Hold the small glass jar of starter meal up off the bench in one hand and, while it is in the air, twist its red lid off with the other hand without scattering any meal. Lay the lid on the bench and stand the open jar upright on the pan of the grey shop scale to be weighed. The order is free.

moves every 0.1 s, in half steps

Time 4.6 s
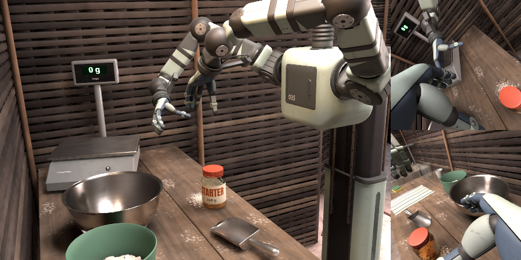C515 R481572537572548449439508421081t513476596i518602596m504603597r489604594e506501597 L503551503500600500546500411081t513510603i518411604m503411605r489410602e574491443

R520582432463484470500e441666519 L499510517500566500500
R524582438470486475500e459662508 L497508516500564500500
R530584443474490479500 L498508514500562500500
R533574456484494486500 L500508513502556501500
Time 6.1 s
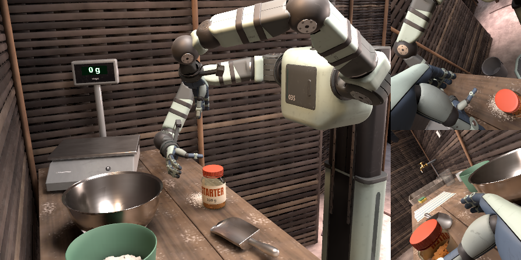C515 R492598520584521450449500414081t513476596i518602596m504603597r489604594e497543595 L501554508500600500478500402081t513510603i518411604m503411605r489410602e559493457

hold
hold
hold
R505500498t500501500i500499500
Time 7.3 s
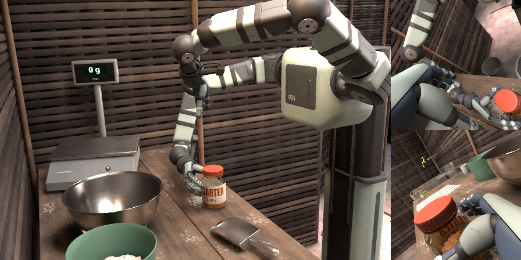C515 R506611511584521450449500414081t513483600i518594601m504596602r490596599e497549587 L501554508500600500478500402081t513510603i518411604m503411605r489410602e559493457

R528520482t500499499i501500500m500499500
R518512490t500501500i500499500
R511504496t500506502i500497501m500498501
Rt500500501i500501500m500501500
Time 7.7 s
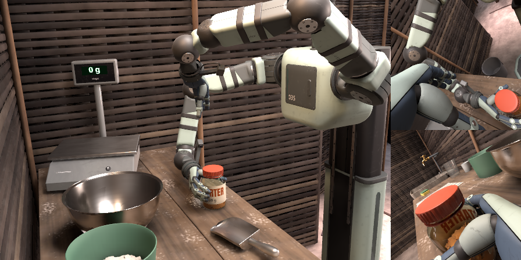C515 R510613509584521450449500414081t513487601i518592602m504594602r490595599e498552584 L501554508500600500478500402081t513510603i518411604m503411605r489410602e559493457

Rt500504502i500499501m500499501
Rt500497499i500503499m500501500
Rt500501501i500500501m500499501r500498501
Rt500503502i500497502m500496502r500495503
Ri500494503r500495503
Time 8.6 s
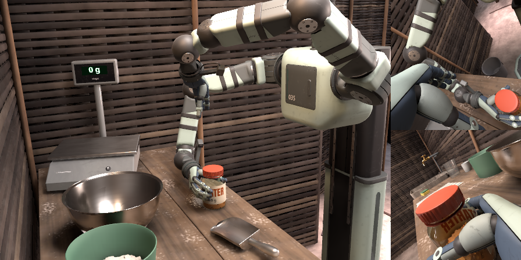C515 R509613509584521450449500414081t513489603i518588604m504587605r490586602e497551584 L501554508500600500478500402081t513510603i518411604m503411605r489410602e559493457

Rm500495500r500495500
Ri500501500m500495500r500495500
Ri500502499m500495500r500495500
Rm500495500r500495500
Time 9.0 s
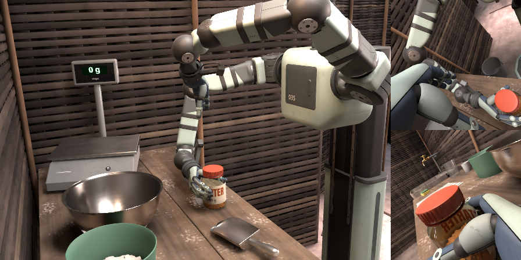C515 R509613509584521450449500414081t513488603i518590604m504581605r490580602e497551584 L501554508500600500478500402081t513510603i518411604m503411605r489410602e559493457

Rm500495500r500495500
Rm500495500r500495500
Ri500501500m500495500r499500500
Rm500495500r500501500
R502500501t500503501m499500500
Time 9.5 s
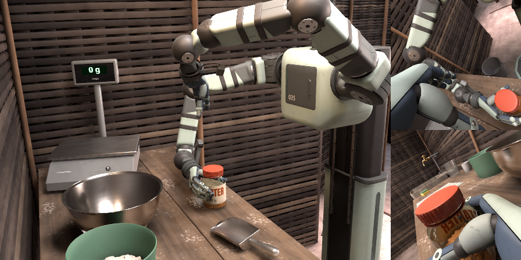C515 R509613509584521450449500414081t513488603i518592603m504575605r489578602e497551584 L501554508500600500478500402081t513510603i518411604m503411605r489410602e560493457

Rt500516504i500492502m500497500
Rt501529504i499485503m500493499r500498500
Rt501537502i499481503m500489498r500497500
R503494499t500530501m500485498r500493500 L503500499500508500500
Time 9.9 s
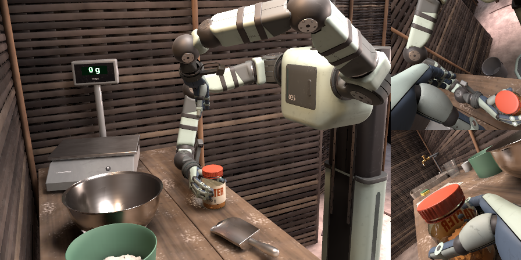C515 R509613509584521450449500414066t514501606i517582605m503577605r489579602e498552584 L501554508500600500477500403081t513510603i518411604m503411605r489410602e559493457

R501488498t499531499i500484503m500479497r500491500 L503502499500518500500
R501476498500498500500 L503506499500534500500
R498466499500496500500t499529499r501491500 L504508502500548500500
R495460498500492500500i500483503r501491500 L504508502499556502500
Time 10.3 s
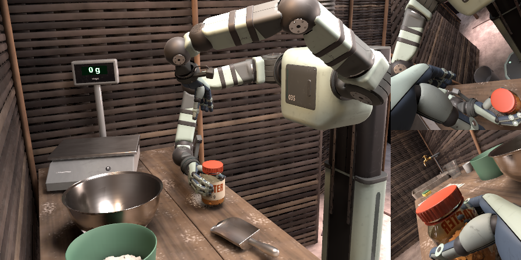C515 R509608509585521452451500413066t513501605i517583606m503575606r489577602e497548584 L501555508500600500451500413081t513510603i518411604m503411605r489410602e556494463

R491460496500490500500 L504508502499560502500
R487462494499488502500 L504508502500560500500
R487464494499486502500i500480502m501483496 L502512501500560500500
R487464494500484500500 L503514499500560500500
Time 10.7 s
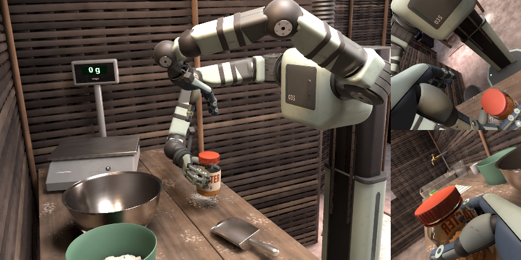C515 R506601508589521460459500409066t512499605i518582606m503574606r489577602e496544584 L501558508500600500419500442081t513510603i518411604m503411605r489410602e550496475

R489466495500484500500 L504516500500556500500
R491470496500488500500i499485502m501482496r501491500 L504518500500548500500
R493476497500490500500 L504518500500538500500
R495482496 L505514498500526500500
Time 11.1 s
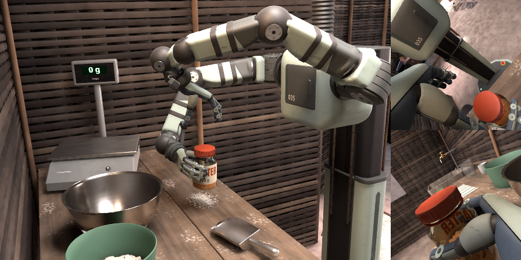C515 R503596507593521469468500405066t512499605i517582606m503574606r489576602e496543583 L501562508500600500404500472081t513510603i518411604m503411605r489410602e547499483

R499488497500496500500 L505508498499516502500
L504504500499508502500
L504500500
hold
hold
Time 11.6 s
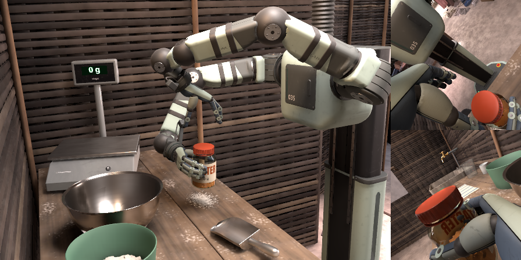C515 R503595507593520470469500405066t512499605i517582606m503574606r489576602e496543583 L501563508500600499403499477081t513510603i518411604m503411605r489410602e546500485

R503498497 L503514497r500503500
R505498498498500499500 L506530496t500494502i500504501m500502500
R506498496495500496500 L506550496503500499500t500499500i500501500m500501500r500501500
R505498498495500496500 L506560496t500496501i500502501m500502500r500501500
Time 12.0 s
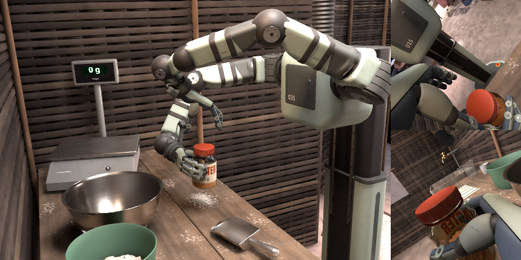C515 R503595507593519469469499405066t512499605i517582606m503574606r489576602e497545583 L501569507500600500403500477081t513507604i518414605m503412605r490413602e545502485

R505498498495500496500 L506562496t500501500m500502500
R505498498497500497500 L505554498
L505538498t500501500
L504522500
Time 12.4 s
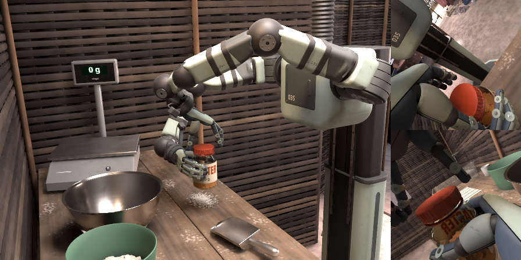C515 R503595507594515469469498405066t512499605i517582606m503574606r489576602e497548583 L502580507500600500403501477081t513508604i518414605m503413605r490413602e543507486

Rt500530500m501483496 L504510500
hold
hold
Lt500498500i500501500m500502500r500502500
Lt500495500i500504500m500505500r500505500
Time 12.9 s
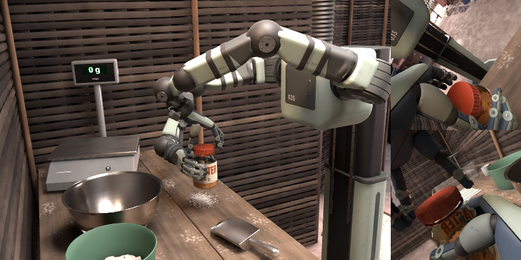C515 R504595507594515469469498405066t512499605i517582606m503574606r489576602e497548583 L502582507500600501403500477080t513507604i518415605m503414605r490414602e543507486

Lt500494500i500504500m500505500r500505500
Lt500495500i500505500m500505500r500505500
Lt500494500i500504500m500505500r500505500
Lt500494500i500504500m500505500r500505500
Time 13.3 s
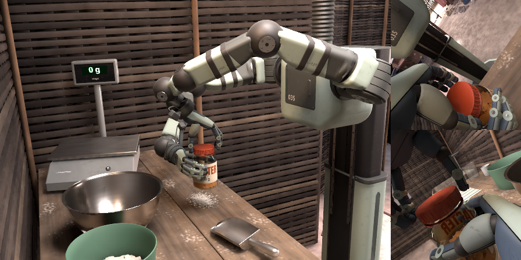C515 R504595507594515469469498405066t512499605i517582606m503574606r489576602e497548583 L502581507500600501403500477066t513500604i518421605m503421605r490421602e543507486

Lt500494500i500504500m500505500r500505500
Lt500494500i500504500m500505500r500505500
Lt500499500i500504500m500505500r500505500
Li500504500m500505500r500505500
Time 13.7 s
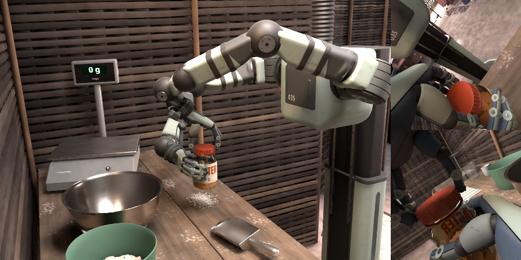C515 R504595507594515469469498405066t511499605i517582606m503574606r489576602e497548583 L502581507500600501403500477058t513496604i517426605m503426605r490427602e543507486

Li500504500m499500500r500505500
Li500504500m500499500r500505500
Li500505500r500505500
Lt500492500i500503500m500503500r500502500
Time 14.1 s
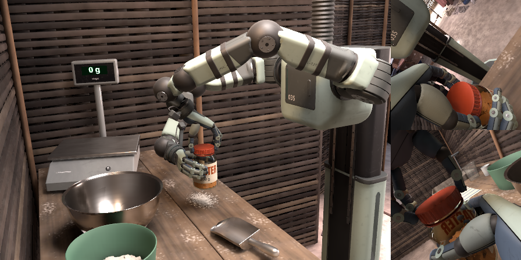C515 R504595507594515469469498405066t511499605i517582606m503574606r489576602e497548583 L502581507500600501403500477056t513497604i518429605m503427605r490432602e543507486

Lt501478498i500509499m500507499r500502500
Lt502465494i500516498m500510498r500504500
Lt502463493i499519498m500510499r500505499
Lt503463492i499521497m500512498
Lr501506499
Lm501513498
hold
L505498498500496500500
R504496500500506500500t501529500i500485502r501491501 L505498498500484500500
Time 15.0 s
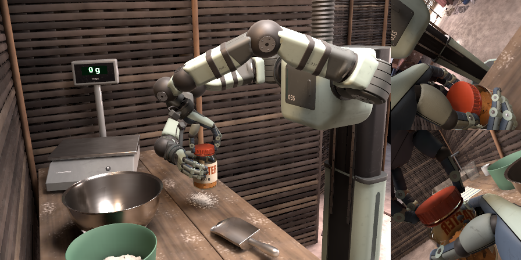C515 R504595507594515469469498405066t512499605i517582606m503574606r489576602e497548583 L502581507500600500403500476053t513494605i518430606m503428605r490432602e543507486

R504496500500514500500 L504498500500468500500
R504496500499522502500 L506498501500448500500
R504496500499528502500r501493500 L506498501500430500500
R505498498500536500500 L505498502499410502500t513463492i497517497r500507499
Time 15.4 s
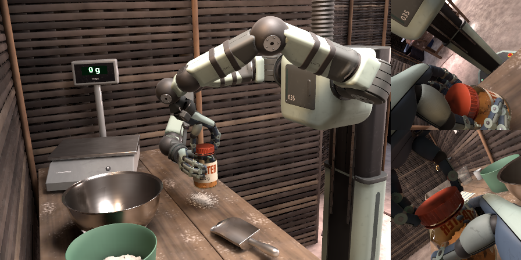C515 R504595507589515457457497410066t509498605i518580607m503573606r489576603e496543585 L502581507500600500416501446052t503494604i520432606m505427605r490429602e544505477

R507498499502542501500 L505498504499396502500t517463492m498513498e531488402
R509496500502544501500t504530501i499487502m501484497r500494500 L505498504500392500500
R506496501499544502500 L504498500500394500500
R505496502499544502500 L504498502500394500500t500464492i499521497r500505500
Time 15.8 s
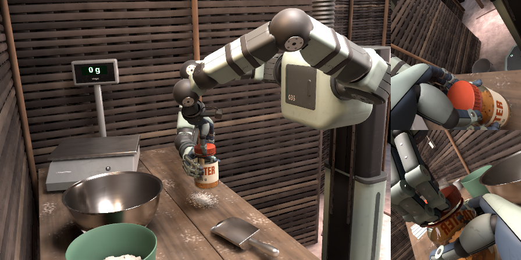C515 R504595506573515433433498426067t512499605i517583606m503574606r489576603e496537590 L503581509500600500474500403052t519493605i517429605m503428605r490433602e553502458

R504496502500542500500 L501498503500394500500
R505496502500542500500t502529500i500483502 L500498504499396502500t497465492
R505496502499542502500 L500500504499396502500
R505496502499540502500 L498498504499396502500t496465492m501512498r501505499e516486494
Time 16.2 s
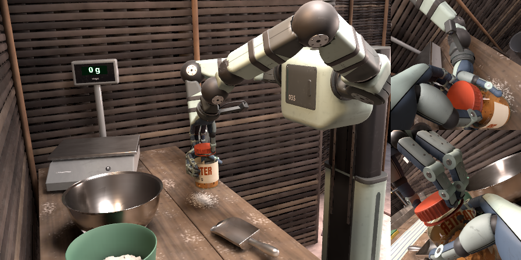C515 R503595505550515415414498450066t513499605i517581606m503574606r489576603e496538594 L503581510500600500548500412052t518493605i517429605m502428605r489433602e561499448

R505496502500540500500 L497498503500396500500
R506496501500542500500e505546518 L496498500499396502500
R506496501499542502500e513570526 L494498499499396502500t496464491
R506496501499542502500t499528500m501483496r501493500e519586526 L493496501499396502500
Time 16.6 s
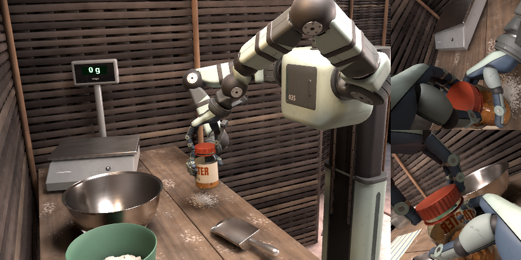C515 R503595505523516404403498477065t514500605i517581606m503574606r489576603e498548597 L502581510500600500595500469052t517494605i518430606m503428605r489433602e560493456

R506496501499542502500e526598516 L491494500499394502500
R506496501499542502500e535608505 L492494498499394502500
R509498500499538502500t497528500e550618501 L494496495499398502500
R509500500499534502500e566622506 L496496494499410502500t498462491i500518496m501510498
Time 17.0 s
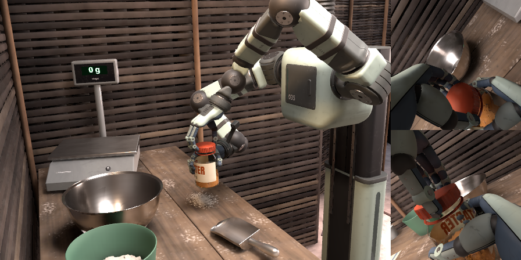C515 R502594505494516401400498505065t514500605i517581606m503574606r489576603e505570599 L500580510501600500591499542052t513496604i517432606m503429605r489433602e554490480

R506502501499530502500e575612510 L498494495499428502500
R505500502499518502500e554570507 L499488497499458502500
L501484498t503462491i499516497
Rt497528500 L501488498500496500500
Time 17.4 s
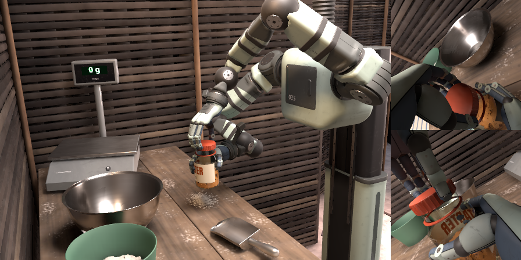C515 R502595505481516403402499519065t513499605i517581606m503574606r489576603e515584601 L500579510499600500571501570052t510495604i518432605m504429605r489432602e552491490

hold
Rt502535498i500483502m500485497r501497499
Lt504462492m500511498
hold
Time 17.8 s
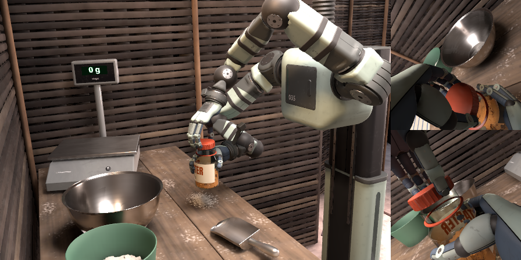C515 R502595505481515403402498519065t511501605i517582606m503575606r489578602e515585601 L500578510500600500571500571052t511495604i518432605m504428605r489432602e552491490

Rr501494500
hold
hold
hold
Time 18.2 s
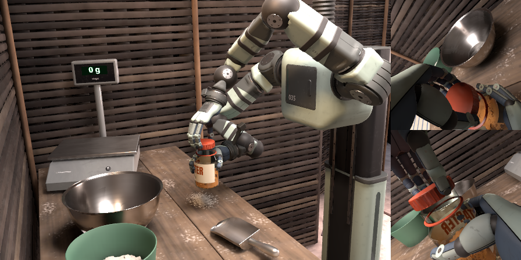C515 R502595505481515403402498519065t512501605i517582606m503575606r489577602e515585601 L500578510500600500571500571052t512495604i518431605m503428605r489432602e552491490

R497498507500504500500 L505486494500522500500
R489498519500506500500e510502522 L507476490501540498500
R476496538502512501500e519504544 L508474488501538498500
R464492556502516501500e525502560 L506482492500526500500
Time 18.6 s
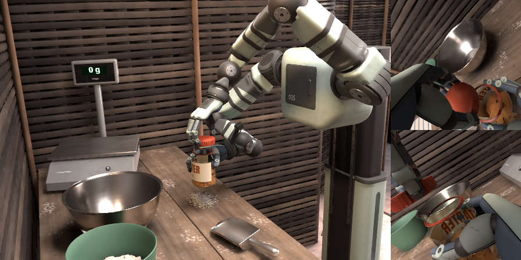C515 R499595509476515404403498524065t512501605i517582606m503575606r489577602e517586605 L500575508501600500584500555052t512495604i518431605m503428605r489432602e556487483

R452482572500518500500e526494573 L505494498
R443474582500516500500e519476579 L504504502500504500500
R439468585500514500500e505452577 L506514501
R440462583499514502500 L511522496
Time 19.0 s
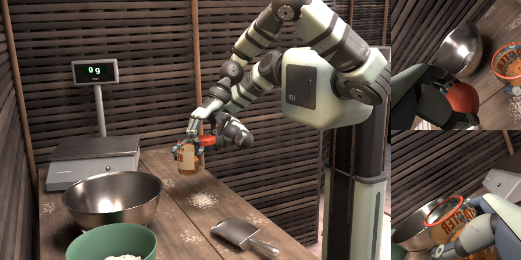C515 R487590526465516408406498535065t512501605i517582606m503575606r489577602e521581621 L501575508501600500587500549052t512495604i518431605m503428605r489432602e556487481

R442458579499514502500 L514532493
R445460578500512500500 L517538492
R444460580500512500500 L519540493
R443462582500514500500t501533498i499481502 L518540495t503463491i498518497r501506500
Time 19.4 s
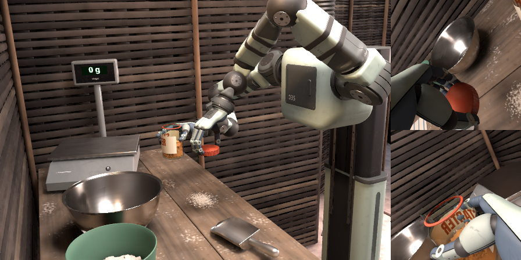C515 R473582543457515411410498543065t512501605i517582606m503575606r489577602e522564636 L503583507501600500587500550052t512495604i518431605m503428605r489432602e553490481

R440464578500516500500 L518542495
R436466574500518500500 L518542495
R428472571500522500500 L519542493
R426480565502526501500 L518542495
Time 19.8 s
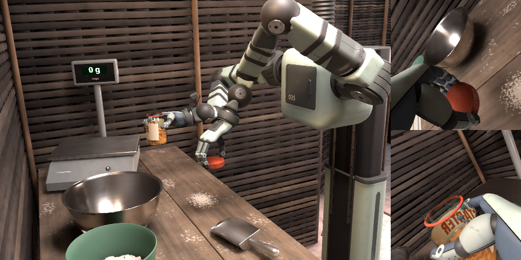C515 R458576559445515418416498555065t512501605i517582606m503575606r489577602e526552644 L506592506501600500587500550052t514494604i517431605m503428605r489432602e550495482

R420488560502530501500 L518542495
R416492554500534500500e486506487 L518542495
R411496550500536500500 L516542494
R412500548500536500500 L516542494e479536502
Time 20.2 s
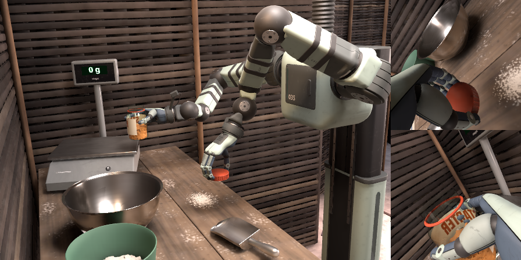C515 R439575572428515433432498573065t511501605i517582606m503575606r489577602e523552642 L509601505501600500587500550052t514494604i517431605m503428605r489432602e546500484

R411498545500536500500 L515544496
R411500545500538500500 L513544495
R411498545500538500500 L510542498
R411500545502538501500t500533498i500481502r500494500 L508542497e482546496
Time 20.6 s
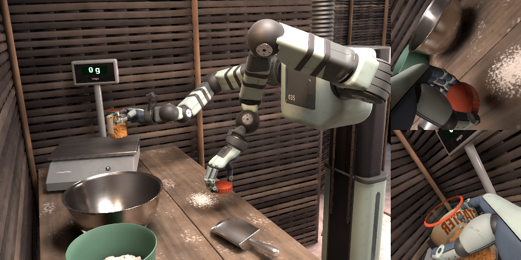C515 R419575583412515454454499589065t511501605i517582606m503575606r489577602e516555634 L511611504501600500587500550052t514494604i517431605m503428605r489432602e542508485

R413502546502536501500 L505544498t500463491r502506499e481554485
R418508540501534498500 L505544498e484550493
R435518532501528498500 L503536497
R460528521500520500500 L504528500
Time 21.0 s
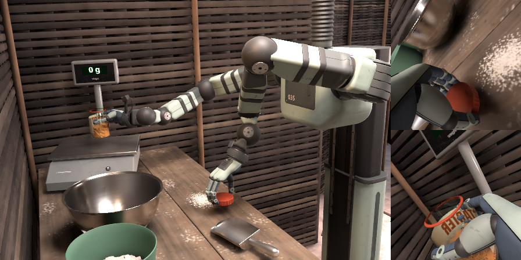C515 R401578592404515477476498597065t510501605i517581606m503575606r489577602e508559621 L512620504501600500587500550052t514494604i517431605m503428605r490432602e539517484

R484526510500510500500 L504518500
R497520501 L504510500
R503510497t502533498
R505502498
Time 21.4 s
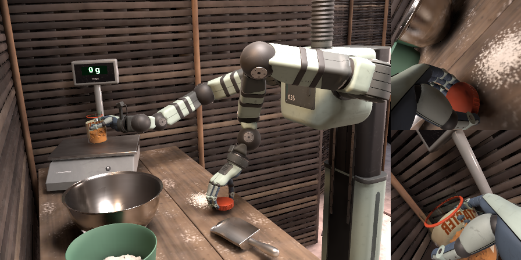C515 R398583594403515481480498598065t510501605i517581606m503575606r489577602e507562616 L512623504501600500587500550052t514494604i517431605m503428605r490432602e538520485

hold
hold
hold
R503500497 L503502499
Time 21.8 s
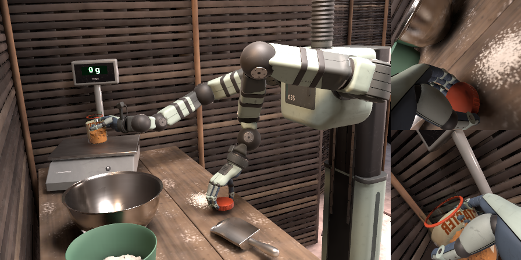C515 R398583594403515481480498598064t510501605i517581606m503575606r489577602e507562616 L512623504501600500587500550052t514494604i517431605m503428605r490432602e538520485

R503504497 L503508499e497518488
R505508498i499482502m502484496 L504510500500502500500e496524485
R504508500 L503510499e497522483
R503506499 L503510499t499463491r501506499e497520492
